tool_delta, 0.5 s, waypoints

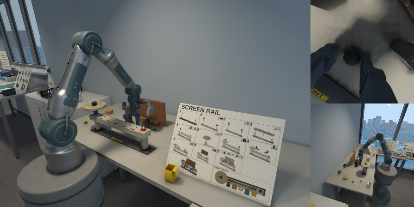R -154 564 1145, -1 100 0, 99 1 -16, 45. Base. Camera 588, -2 34 94, 100 7 0

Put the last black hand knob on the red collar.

R500497509500500500500 B500500500
